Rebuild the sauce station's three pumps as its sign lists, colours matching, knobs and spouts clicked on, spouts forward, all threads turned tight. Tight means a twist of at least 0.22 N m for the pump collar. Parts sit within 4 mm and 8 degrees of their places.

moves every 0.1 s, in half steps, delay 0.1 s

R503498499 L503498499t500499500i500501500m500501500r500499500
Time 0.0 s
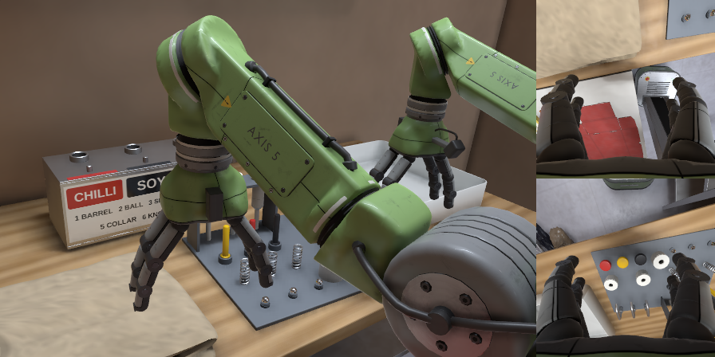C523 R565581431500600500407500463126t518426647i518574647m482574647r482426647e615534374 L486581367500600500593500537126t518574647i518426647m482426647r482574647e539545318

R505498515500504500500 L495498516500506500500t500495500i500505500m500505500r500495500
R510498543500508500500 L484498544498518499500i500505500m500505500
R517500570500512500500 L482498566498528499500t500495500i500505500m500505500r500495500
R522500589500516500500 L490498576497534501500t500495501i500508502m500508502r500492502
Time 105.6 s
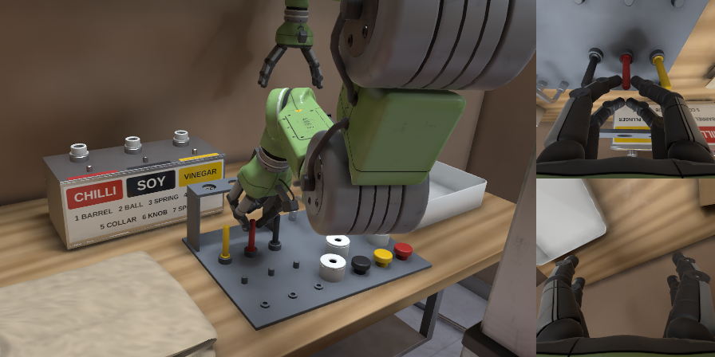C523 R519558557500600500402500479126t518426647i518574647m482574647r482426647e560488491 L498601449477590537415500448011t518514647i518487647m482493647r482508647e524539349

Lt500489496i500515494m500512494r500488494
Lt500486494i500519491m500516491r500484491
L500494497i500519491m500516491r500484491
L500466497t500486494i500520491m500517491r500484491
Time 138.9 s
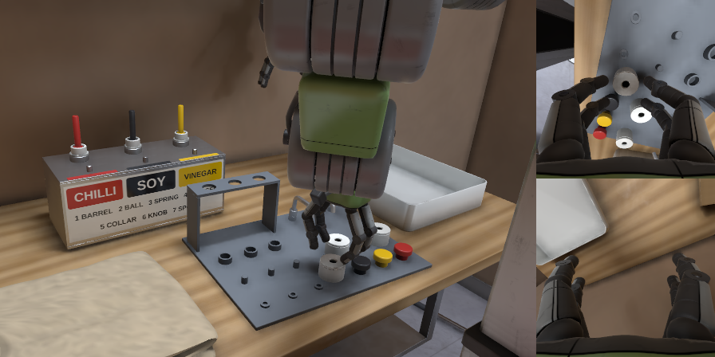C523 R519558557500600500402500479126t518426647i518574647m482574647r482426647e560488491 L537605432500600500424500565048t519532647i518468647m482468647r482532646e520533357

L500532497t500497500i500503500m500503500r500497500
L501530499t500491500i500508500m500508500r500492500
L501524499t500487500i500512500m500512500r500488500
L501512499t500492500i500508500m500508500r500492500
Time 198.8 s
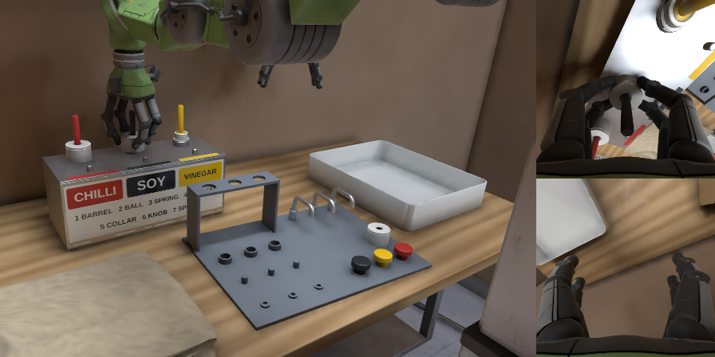C523 R519558557500600500402500479126t518426647i518574647m482574647r482426647e560485492 L435579486500600500584500446028t518522646i518478646m482477646r482522646e480508423

L503496497500614500500
L503498497500616500500
L503498497500616500500
L503496497500616500500
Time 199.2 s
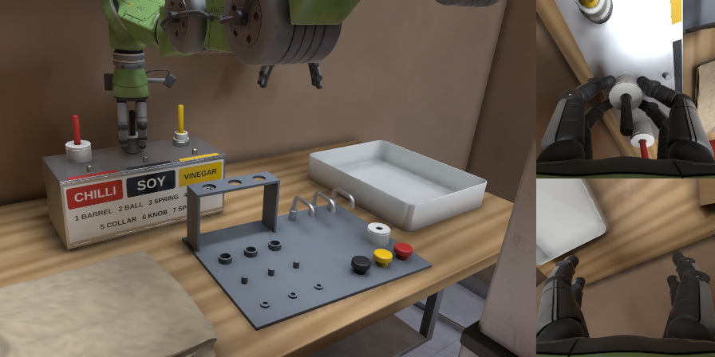C523 R519558557500600500402500479126t518426647i518574647m482574647r482426647e560485492 L435579486500600500518500402028t518522646i518478646m482478646r482523646e480511423

L503496497501614499500
L503498497501616499500
L502498496500616500500t500493497m500510497
L503496497501616501500
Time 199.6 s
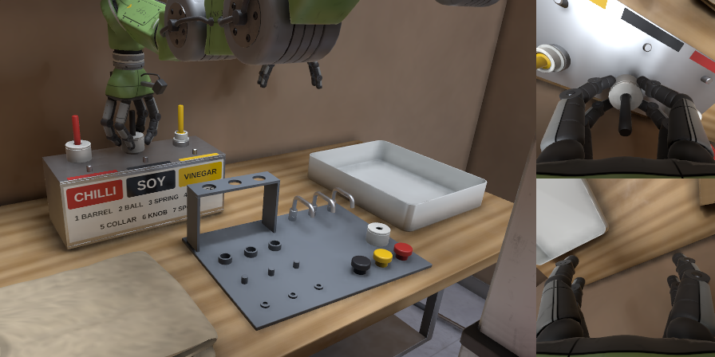C523 R519558557500600500402500479126t518426647i518574647m482574647r482426647e560485492 L435579486500600500448500415028t518522646i518478646m482478646r482523646e480513423

L503498497500614500500
L503498497500614500500
L503496497500616500500
L503496497500616500500
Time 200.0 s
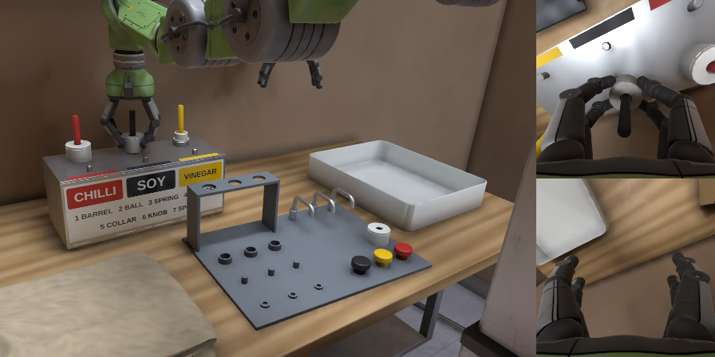C523 R519558557500600500402500479126t518426647i518574647m482574647r482426647e560485492 L435579486500600500400500491028t519522646i518478646m482478646r482523646e480516423

L503496497500616500500
L503496497500616500500
L503496497500614500500
L503496497500614500500
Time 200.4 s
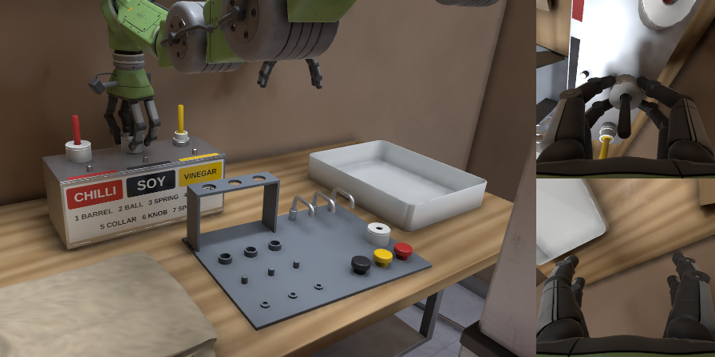C523 R519558557500600500402500479126t518426647i518574647m482574647r482426647e560485492 L435579486500600500426500567028t519522645i518478646m482478646r482523646e480518422

L503496497500616500500
L503496497500592500500t500497499i500505498m500505498r500494498
L503496497500552500500t500501500i500501500m500501500r500499500
L503496497500520500500i500499500m500499500r500501500
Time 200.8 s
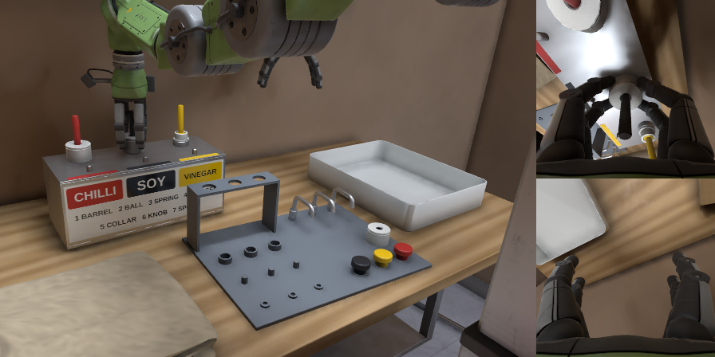C523 R519558557500600500402500479126t518426647i518574647m482574647r482426647e560485492 L435579486500600500488500599029t519522645i518478646m482477646r482523646e480519423

Lt500502500i500499500m500499500r500502500e497516503
Lt500502500i500499500m500498500r500502500
Lt500503500i500498500m500498500r500503500
Li500497500m500497500r500503500
hold
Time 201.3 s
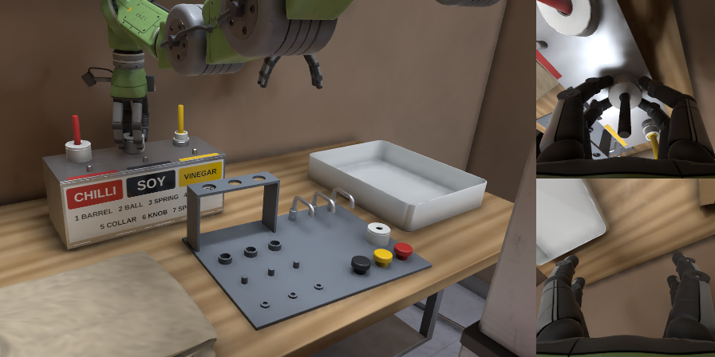C523 R519558557500600500402500479126t518426647i518574647m482574647r482426647e560485492 L435579486500600500492500600035t519526646i518475647m482474646r482526646e480519423

L503500497500474500500t500501500i500497500r500502500
L503498497500430500500t500502501m500498500r500502500
L503498494500398500500i500498500
L503498494500388500500t500502501
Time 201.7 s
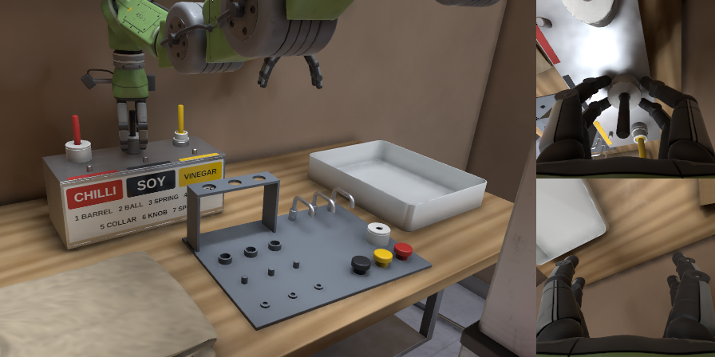C523 R519558558500600500402500479126t518426647i518574647m482574647r482426647e560485492 L435579486500600500461500592040t519528646i518472647m482472646r482528646e480518423

L502498496500386500500
L503498497500384500500
L503498497500384500500
L503498497500384500500
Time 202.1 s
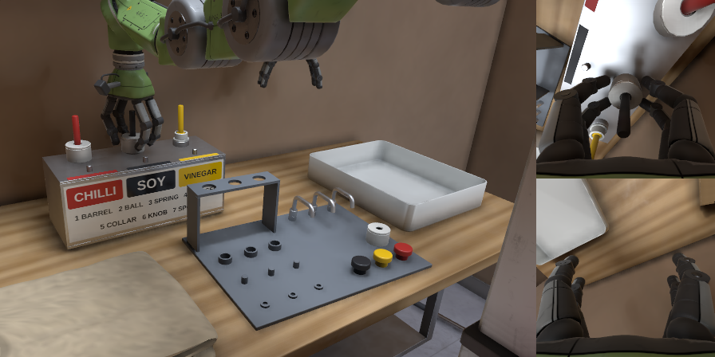C523 R519558557500600500402500479126t518426647i518574647m482574647r482426647e560485492 L435579486500600500406500534042t519529647i518471647m482471646r482529646e480516423

L502496496500386500500
L502498496500386500500
L502498496500384500500e497488506
L503498497500384500500
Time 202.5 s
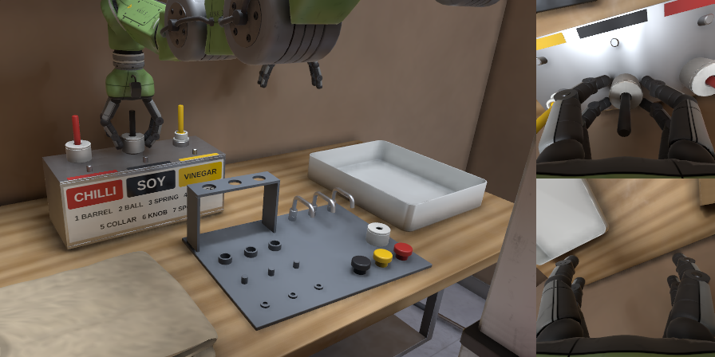C523 R519558557500600500402500479126t518426647i518574647m482574647r482426647e560485492 L435579486500600500407500464042t519529647i518471647m482471646r482529646e480513423

L503498497500384500500
L503498497500386500500
L503498494500386500500
L502496496500386500500
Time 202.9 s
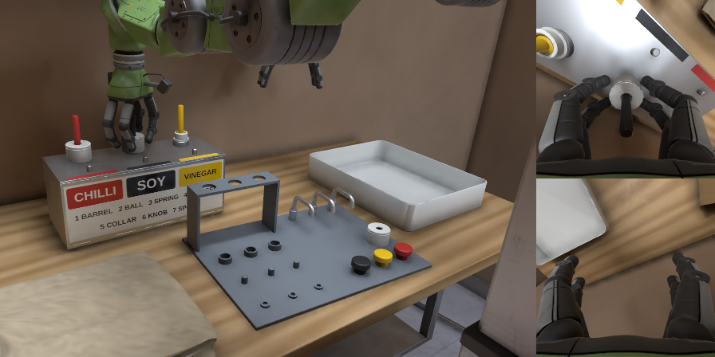C523 R519558557500600500402500479126t518426647i518574647m482574647r482426647e560485492 L435579486500600500474500404042t519529647i518471647m482471646r482529646e480511423

L502498496500384500500e498488504
L503496497500384500500e498498504
L504498496500384500500
L503496497500386500500
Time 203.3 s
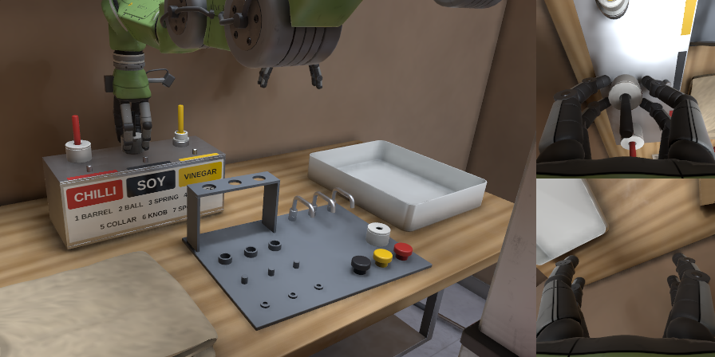C523 R519558557500600500402500479126t518426647i518574647m482574647r482426647e560486492 L435579486500600500554500416042t519529647i518471647m482471646r482529646e480509423

L502498496500386500500
L502498496500386500500
L502498496500384500500
L503496497501384501500
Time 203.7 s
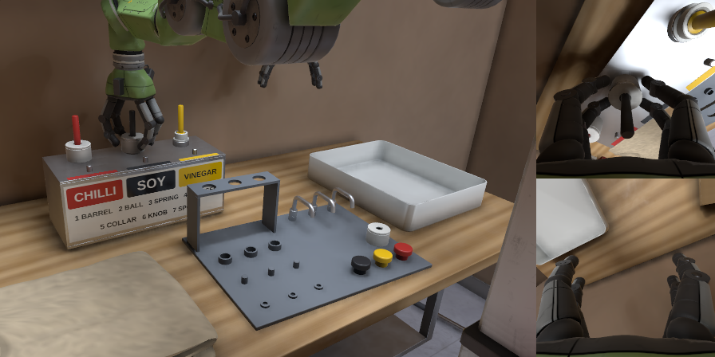C523 R519558557500600500402500479126t518426647i518574647m482574647r482426647e560486492 L435579486500600500598499482042t519529647i518471647m482471646r482529646e480505423

L502498496501386501500
L503498494500386500500
L502498496500384500500t500494500i500506500m500505500r500495500
L503498497500384500500t500489500i500511500m500510500r500489500
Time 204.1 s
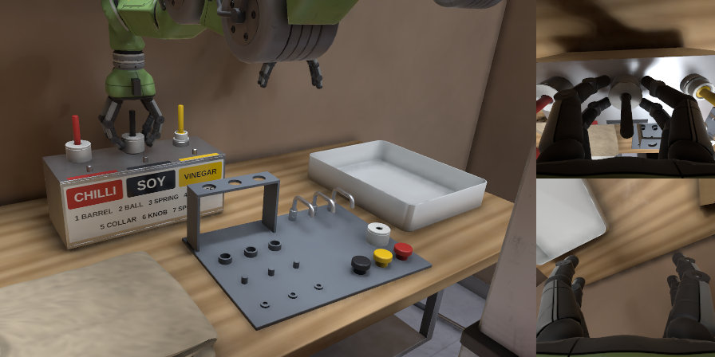C523 R519558557500600500402500479126t518426647i518574647m482574647r482426647e560486492 L435579486500600500585500552042t519529647i518471647m482471646r482529646e479501424

L503498497500410500500t500497499i500504499m500504499r500496499
L503498497500454500500t499494498i500509498m500509498r500491498
Lt499492497i500513496m500514496r500488496
hold
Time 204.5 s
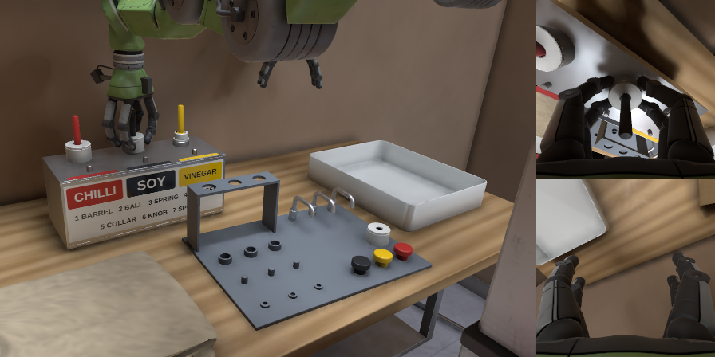C523 R519558557500600500402500479126t518426647i518574647m482574647r482426647e560486492 L435579486500600500539500592029t519522646i518477646m482476646r482523646e479501424

hold
Lt500493498
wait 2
L503496497500546500500
L503496497500592500500
L503498497500614500500
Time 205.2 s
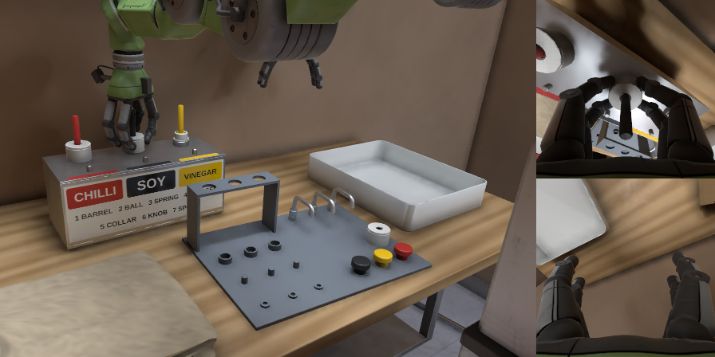C523 R519558557500600500402500479126t518426647i518574647m482574647r482426647e560486492 L435579486500600500542500591027t519521646i518478646m482477646r482522646e479502424

L503498497500614500500
L504498496500614500500
L503498497501614499500
L503498497501616499500
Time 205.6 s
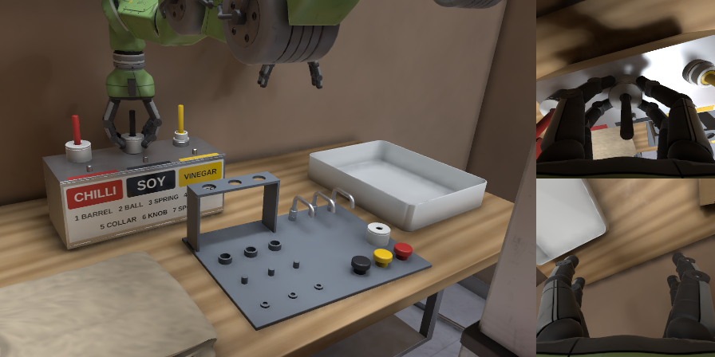C523 R519558557500600500402500479126t518426647i518574647m482574647r482426647e560486492 L435580486500600499594500533027t519521646i518478646m482477646r482522646e480505424

L503496497501616501500
L503498497501616501500
L503498497500616500500
L503498497500614500500
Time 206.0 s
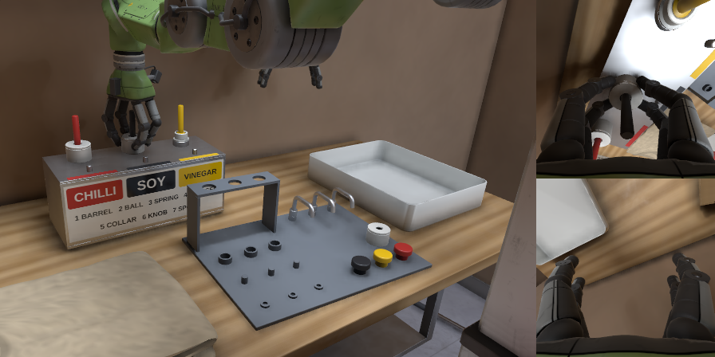C523 R519558557500600500402500479126t518426647i518574647m482574647r482426647e560486492 L435580486500600500583500444027t519522646i518478646m482478646r482523646e480509423

L503498497500614500500
L503498497500616500500
L503498497500616500500
L503498497500616500500
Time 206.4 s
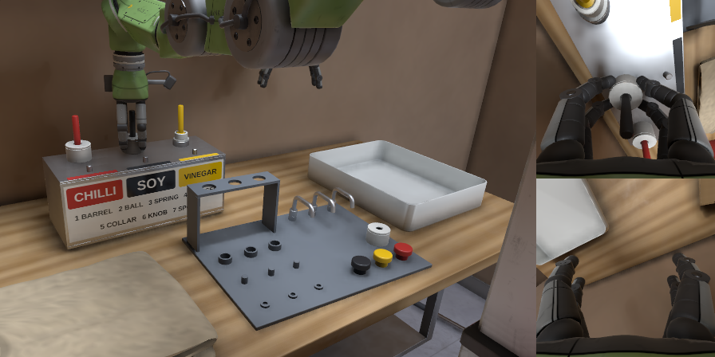C523 R519558557500600500402500479126t518426647i518574647m482574647r482426647e560486492 L435580486500600500515500401027t519522646i518479646m482478646r482523646e480512423

L503498497500614500500
L503498497500614500500
L503498497500616500500
L503498497500616500500
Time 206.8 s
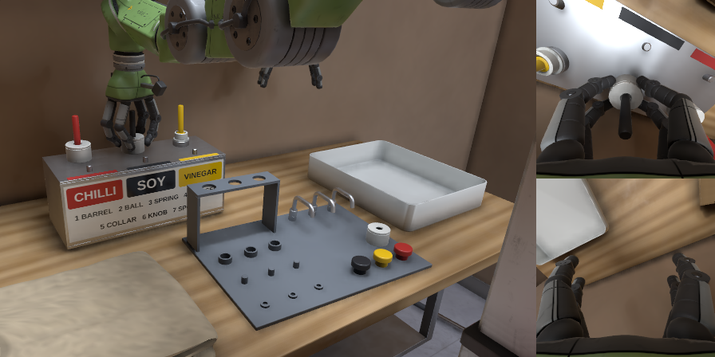C523 R519558557500600500402500479126t518426647i518574647m482574647r482426647e560486492 L435580486500600500446500416027t519522646i518479646m482478646r482523646e480515423

L503498497500616500500
L503498497500616500500
L503498497500614500500
L503498497500614500500
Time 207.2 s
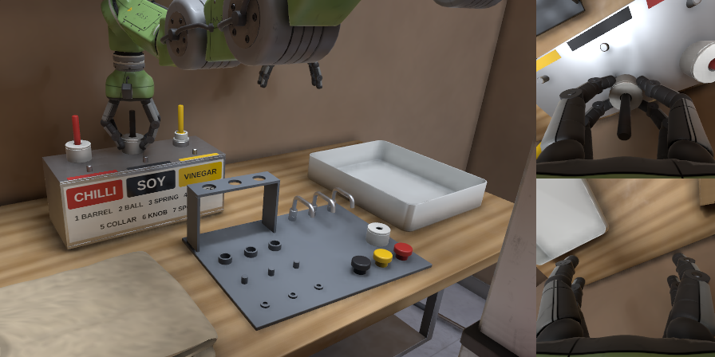C523 R519558557500600500402500479126t518426647i518574647m482574647r482426647e560486492 L435580486500600500400500494027t519522646i518479646m482478646r482523646e480517423

L503498497500616500500
L503498497500616500500
L503498497501614499500
L503498497501616499500
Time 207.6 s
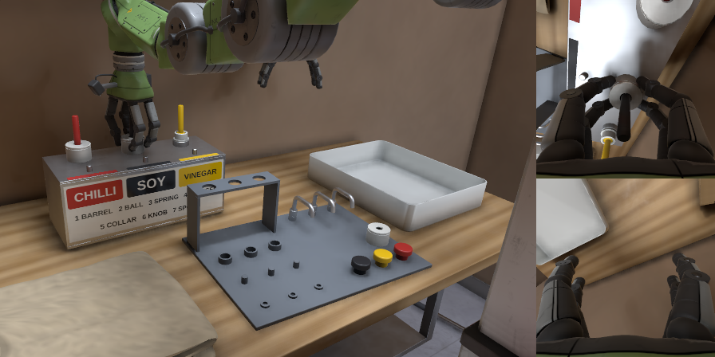C523 R519558557500600500402500479126t518426647i518574647m482574647r482426647e560486492 L435580486500600500428500569027t519522646i518478646m482478646r482523646e480518423

L503498497500608500500
L504498499501572501500
Le497516506
L501496499500508500500i500513495m500508497r500489496
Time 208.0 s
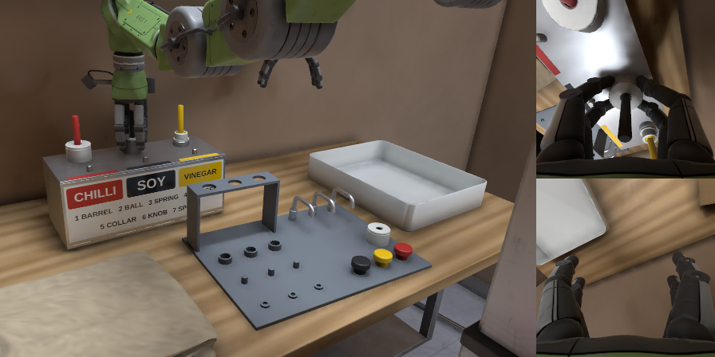C523 R519558557500600500402500479126t518426647i518574647m482574647r482426647e560486492 L435580486500600500489500599027t520520646i518477646m482480646r482522646e480520423

hold
hold
hold
hold
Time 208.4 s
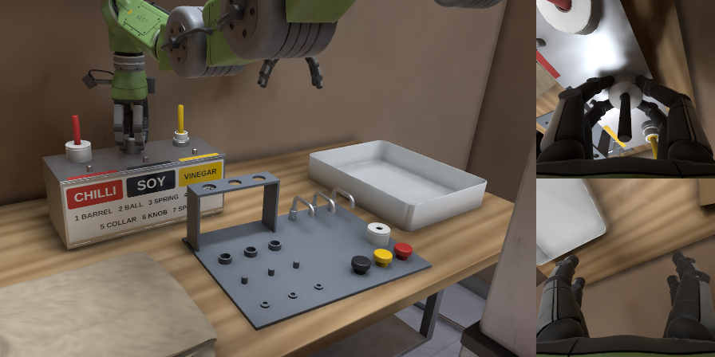C523 R519558557500600500402500479126t518426647i518574647m482574647r482426647e560486492 L435580486500600500491500600027t521520646i518477646m482480645r482521645e480519423

hold
hold
Lt499497499i500508498m500505499r500494499
L500494497t500499500i500501500m500501500r500499500
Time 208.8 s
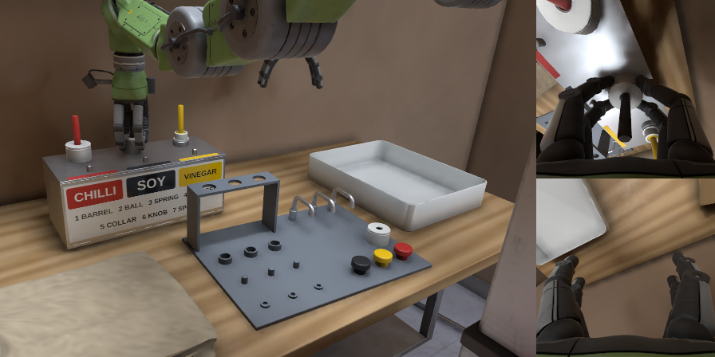C523 R519558557500600500402500479126t518426647i518574647m482574647r482426647e560486492 L435580486500600500491500600027t521520646i518477646m482480645r482521645e480519423

Lt500501500i500499500m500499500r500501500
Lt499502500i500499500m500498500r500501500
Lt499503500i500499500m500498500r500502500
Lt499503500i500498500m500498500r500503500
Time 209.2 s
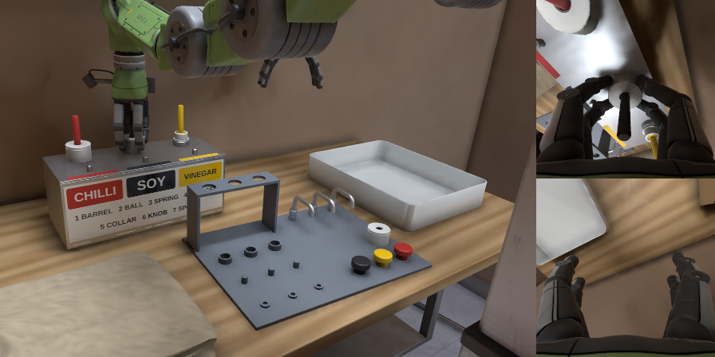C523 R519558557500600500402500479126t518426647i518574647m482574647r482426647e560486492 L435580486500600500492500600031t521522646i518474647m482478646r482523646e480519423

Lt499507500i500495500m500494500r500506500
Li500495499m500493500
Lt499505500i500497500m500493500
L504494496i500499500m500497500r500502500e500482503
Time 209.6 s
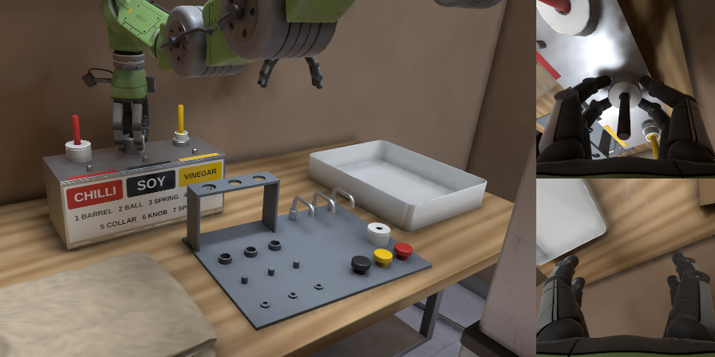C523 R519558557500600500402500479126t518426647i518574647m482574647r482426647e560486492 L435580486500600500492500600042t520528646i518470647m482472646r482527646e480519423

L504468496t499501500i500501500e498478504
L504440496t499502500i500499500m500499500r500503500
L509430495500498500500
L519432494501496499500
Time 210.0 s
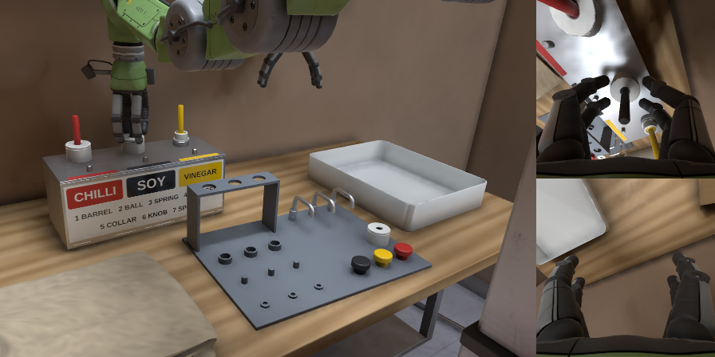C523 R519559557500600500402500479126t518426647i518574647m482574647r482426647e560485492 L435574486500600500492500600045t519530646i518470646m482469646r482530646e480517423

L540446491500496497500
L563462486499494496500
L587478483499492493500
L604490481499492493500
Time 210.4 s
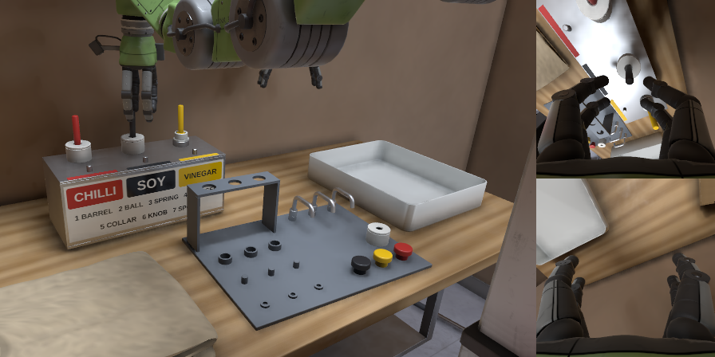C523 R519558557500600500402500479126t518426647i518574647m482574647r482426647e560485492 L442563485501600501489499599047t518532646i518469646m482468646r482531646e484516421

L611502480499492493500
L611512480500490492500
L611518480500488492500
L610522479500488492500
